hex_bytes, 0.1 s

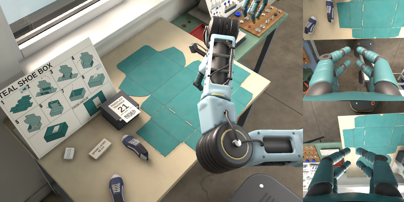R 387 723 984, -1 100 0, -71 0 -70, 13, tips 19 -14 131, 19 15 131, -19 15 131, -19 -15 131. L 182 721 613, -1 100 0, 71 0 70, 12, tips 19 14 131, 19 -14 131, -19 -14 131, -19 14 131. Base. Camera 1866, 1 79 61, 100 -1 0

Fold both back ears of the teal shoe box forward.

7DB81580E80280A800E3B8008008008008008008008008008008008008257EB8127F77F3800E268008008008008008008008008008008008008C986E825
